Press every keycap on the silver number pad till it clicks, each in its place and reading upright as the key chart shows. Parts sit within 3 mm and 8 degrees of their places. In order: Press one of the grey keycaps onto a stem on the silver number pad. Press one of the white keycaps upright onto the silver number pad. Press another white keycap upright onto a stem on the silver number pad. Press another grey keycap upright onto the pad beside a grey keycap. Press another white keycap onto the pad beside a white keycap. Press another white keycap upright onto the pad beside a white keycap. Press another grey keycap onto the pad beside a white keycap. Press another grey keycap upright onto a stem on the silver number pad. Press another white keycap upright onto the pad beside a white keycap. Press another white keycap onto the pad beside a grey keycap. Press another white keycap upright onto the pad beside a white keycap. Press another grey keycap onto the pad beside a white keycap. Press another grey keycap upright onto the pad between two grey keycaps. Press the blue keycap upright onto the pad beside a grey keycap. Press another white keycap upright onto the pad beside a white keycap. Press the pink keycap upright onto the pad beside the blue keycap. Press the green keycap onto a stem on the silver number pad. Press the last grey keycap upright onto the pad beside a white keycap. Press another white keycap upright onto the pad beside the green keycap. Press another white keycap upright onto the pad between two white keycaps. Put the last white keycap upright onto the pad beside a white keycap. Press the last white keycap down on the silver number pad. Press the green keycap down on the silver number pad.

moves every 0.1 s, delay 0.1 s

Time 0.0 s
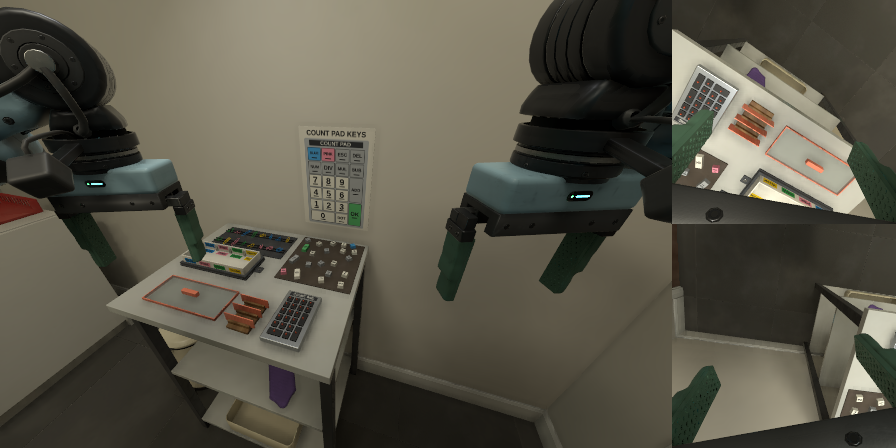C529 R543544294499600501400500491110e612523281 L438548311500600500400500492110e384527266

hold
B500501499
B501503496
B502506493
B503510489
B504513486
B505515482
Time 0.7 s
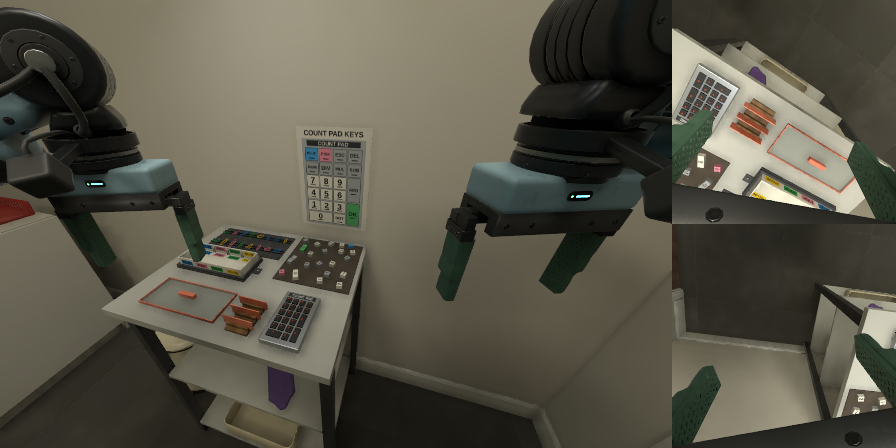C529 R543544294499600501400499491110e611523281 L438548311500600500400500492110e383527266

B506518479
B507521476
B508524473
B509526469
B510528467
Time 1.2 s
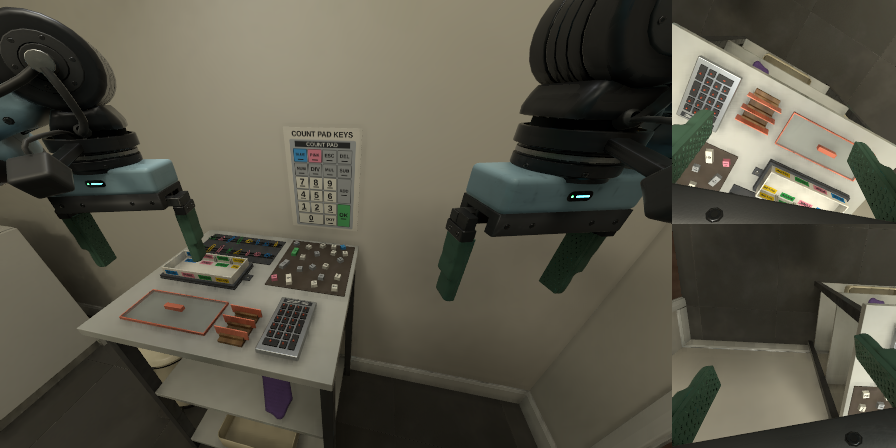C529 R543544294499600501400499491110e611523281 L438548311500600500400500492110e384527266

B510530465
B511532463
B512534460
B512535459
B512536458
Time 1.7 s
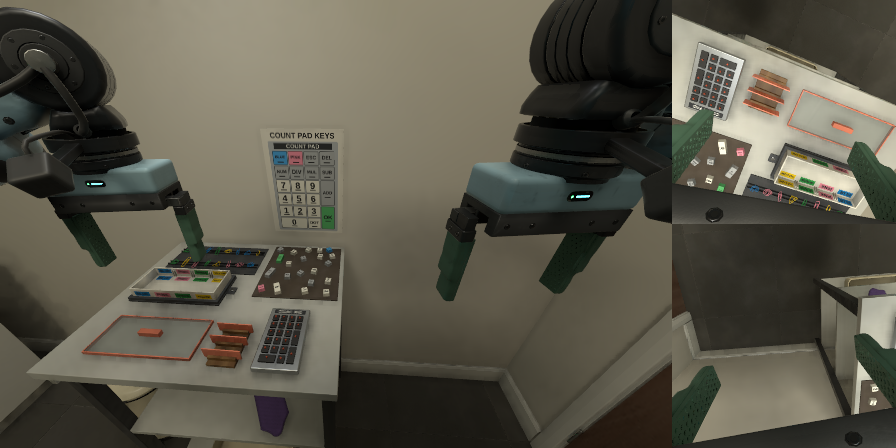C529 R543544294499600501400499491110e612523281 L438548311500600500400500492110e384527267

B513537457
B514538455
B514539455
B514539455
B514539455
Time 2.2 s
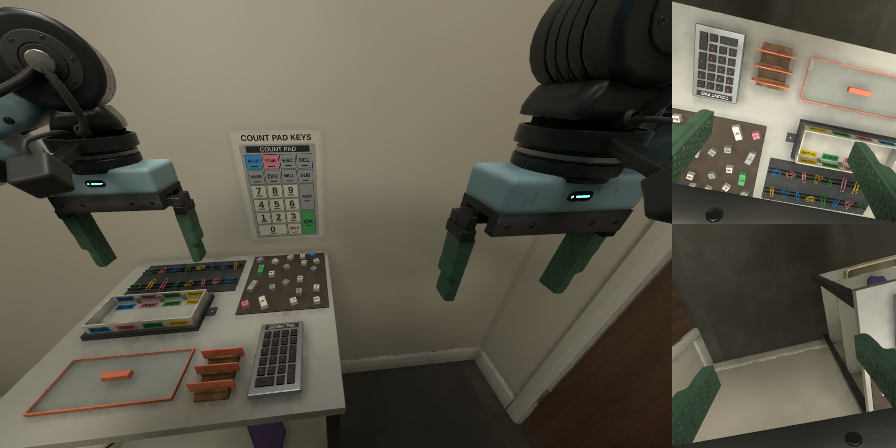C529 R543544294499600501400499491110e612523281 L438548311500600500400500492110e384527266

B513538455
B513538455
B513537457
B513536458
B512535460
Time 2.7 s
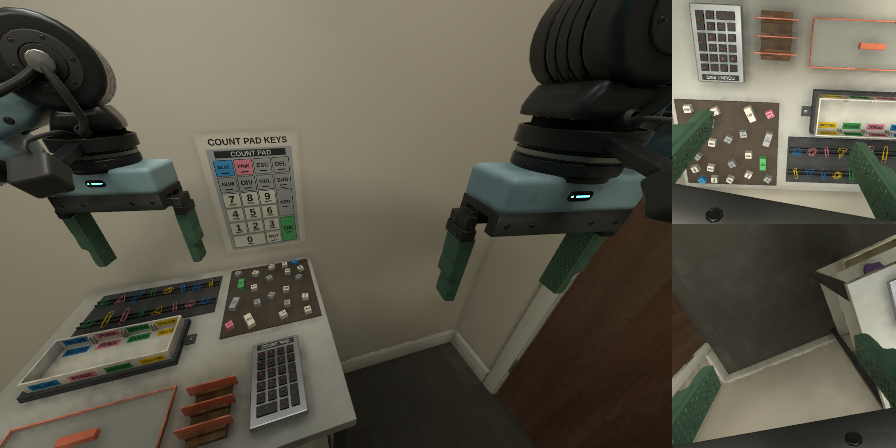C529 R543544294499600501400500491110e612523281 L438548311500600500400500492110e384527267

B511533461
B511531463
B510530465
B509528468
B509526470
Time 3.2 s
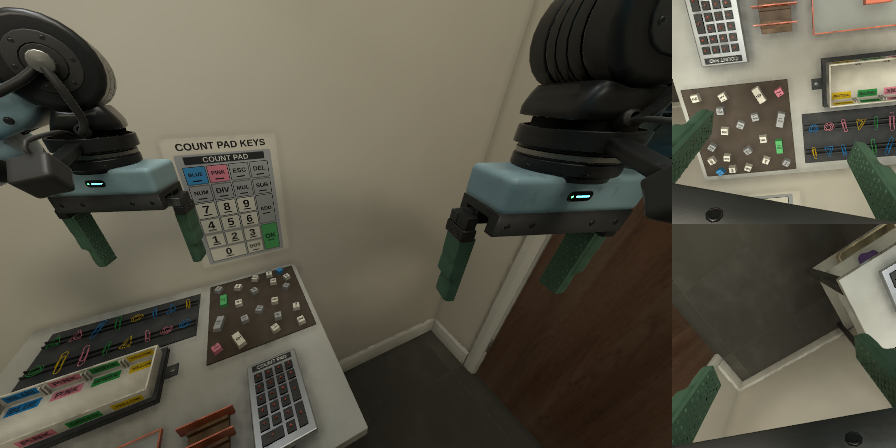C529 R543544294499600501400499491110e612523280 L438548311500600500400500492110e384527266

B508523473
B507520476
B506518480
B505515483
B503512486
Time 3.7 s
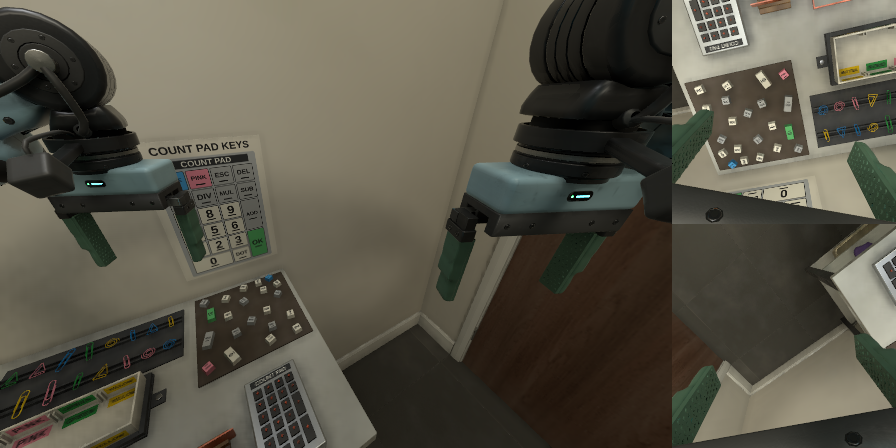C529 R543544294499600501400500491110e612523280 L438548311500600500400500492110e384527266

B502509490
B502505494
B501502497
hold
hold
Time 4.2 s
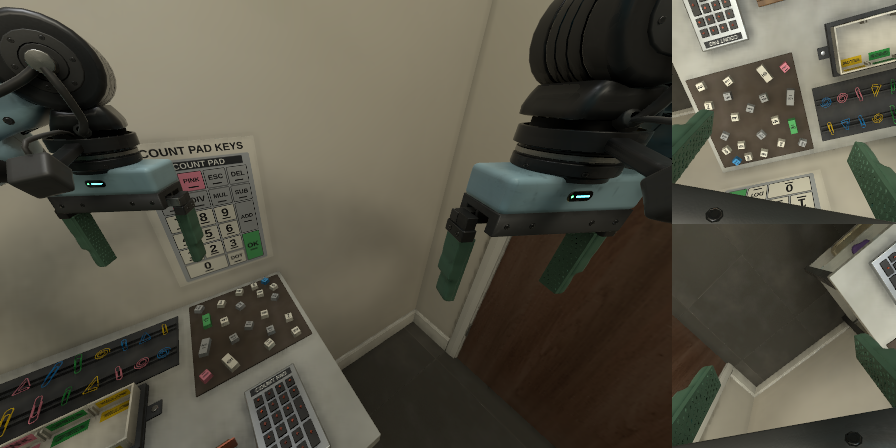C529 R543544293500600501400500491110e612523280 L438548311500600500400500492110e384527266

hold
hold
hold
L504507503502497500460e499497498
L508516507505494501460e498494496
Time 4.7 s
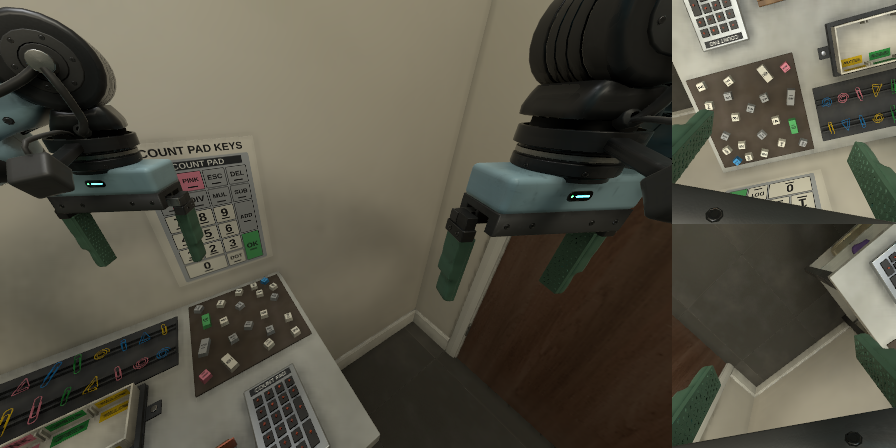C529 R543544294500600501400500491110e612523280 L438549311501600500400501491110e384527266

L513529512507492502460e500495498
L518541517509491502460e504504505
L523551522510490502460e507513511
L525558524510489502460e513518517
L527561524510489503470e519521521
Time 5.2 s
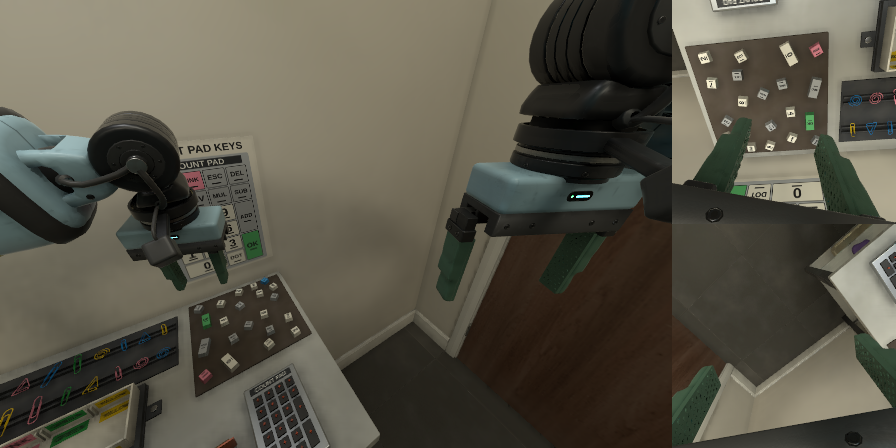C529 R543544294500600501400500491110e612523281 L447570320496599515403500475045e385528268

L527561524510489503500e523526523
L525559522510490503500e524530521
L521554519509490503500e525529519
L516545514508492503500
L510534509506494503500
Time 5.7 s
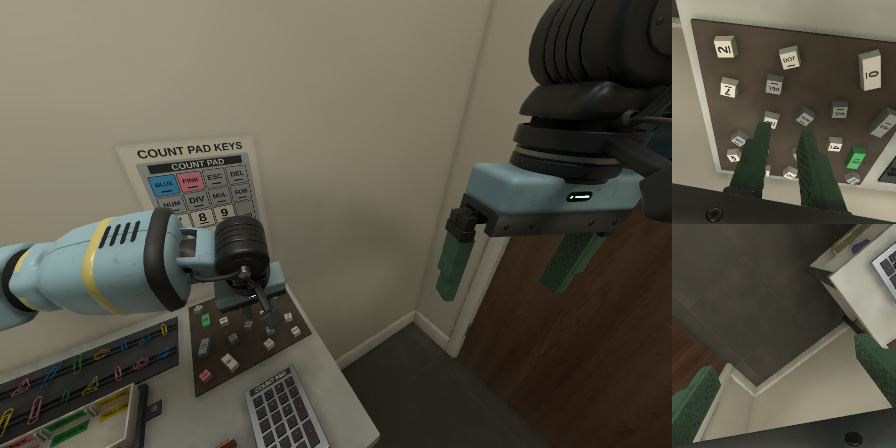C529 R543544294500600500400500491110e612523280 L460601331485595529410500456023e398541279

L505518505504496501500
L501506502
hold
hold
L500506500
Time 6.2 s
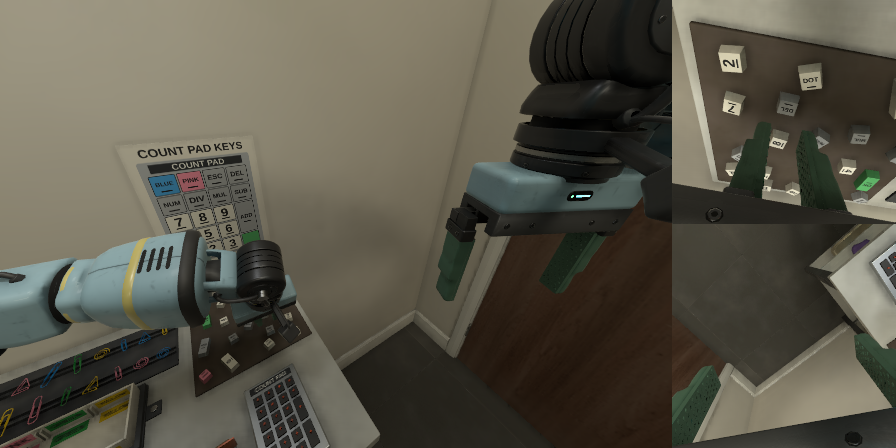C529 R543544294500600501400500491110e612523281 L462607333483593533412500452023e402546282

L500512501500501501500
L500512501
L501509500
L501508500
L500507500
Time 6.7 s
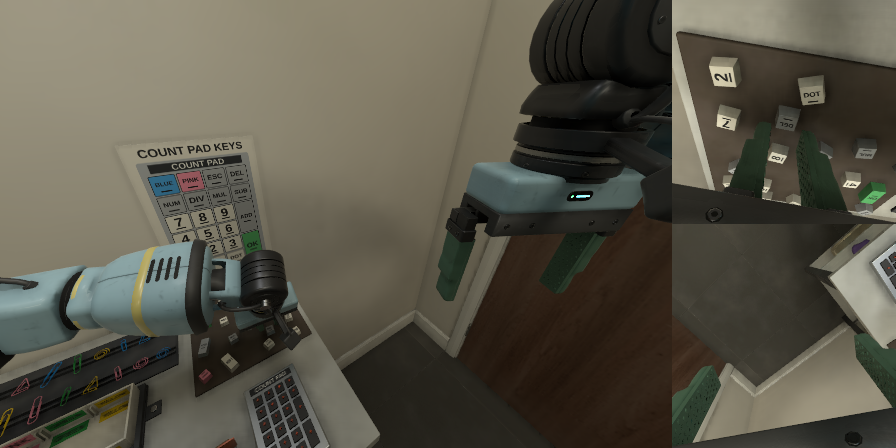C529 R543544294500600501400500491110e612523281 L462612333482593533412500453023e403548282

L500504500
hold
L500500500
hold
L500500500500500500490
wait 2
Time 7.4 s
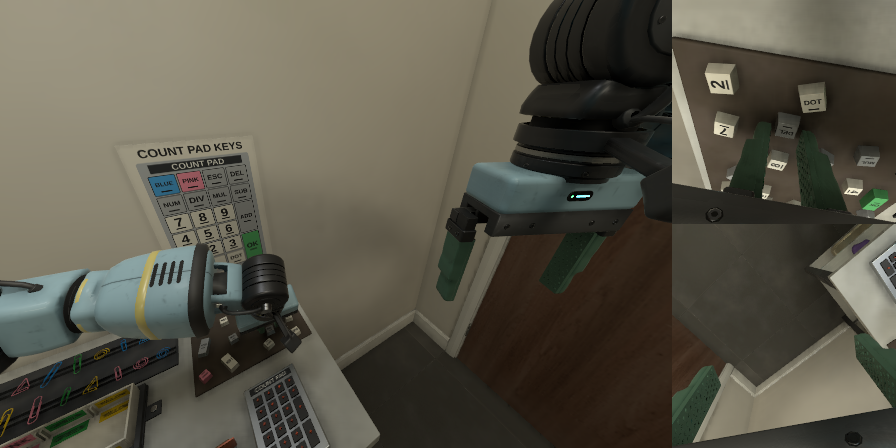C529 R543544294500600501400500491110e612523281 L462614334482593533412500453019e403550282

hold
hold
L500495500
L501488497
L508479486500498500500
L517473472500497500500
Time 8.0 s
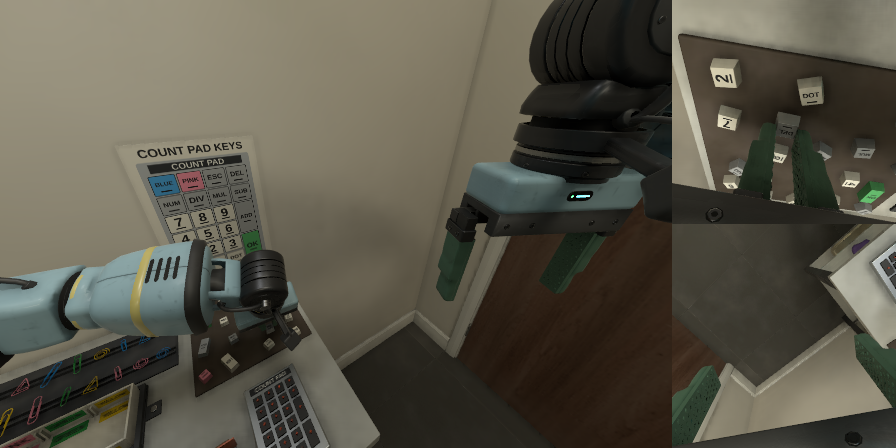C529 R543544294500600500400500491110e612523280 L463610332482593533412500452015e403548282

L527477455500497500500
L532486446500497500500
L529500450500497500500
L521508463500497500500e519502507
L511508480499498500500
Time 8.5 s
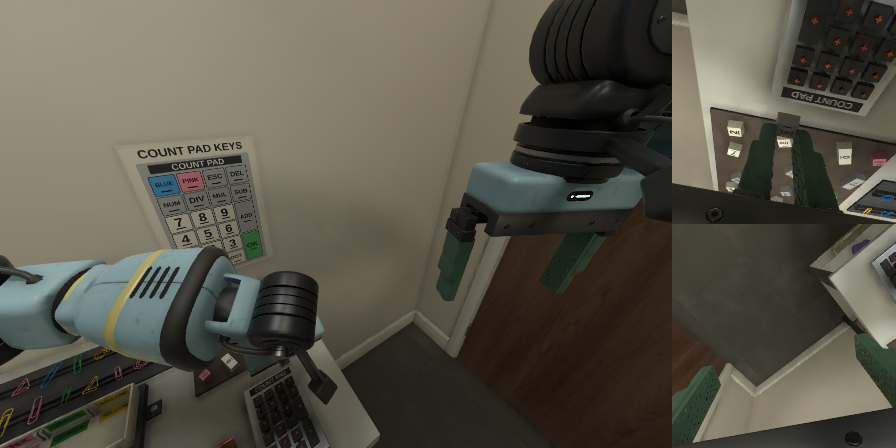C529 R543544294499600501400500491110e611523281 L476603308480592533415500448015e409544285

hold
hold
hold
L500507500
L500512500
